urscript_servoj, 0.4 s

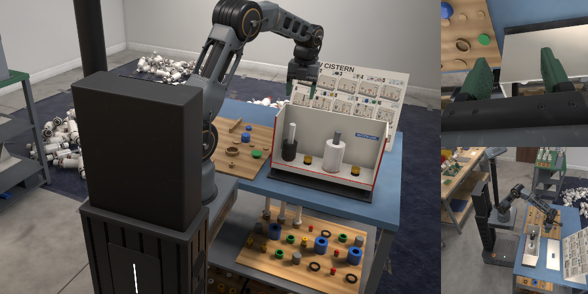R joints 25 24 86 0 70 -25, 502 -205 249, -1 0 -100, 1 -100 0, 66. Torso joints 483. Base. Camera -730 -365 701, 83 29 -48, 35 -94 3
servoj([0.4316, 0.4152, 1.5060, -0.0077, 1.2256, -0.4428])
rq_move(75)
set_torso([0.483])
set_base([0.000, 0.000, 0.0000])

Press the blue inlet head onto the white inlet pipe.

servoj([0.2655, 0.4593, 1.6396, -0.0074, 1.0487, -0.2930])
rq_move(119)
set_base([0.000, 0.000, 0.0003])
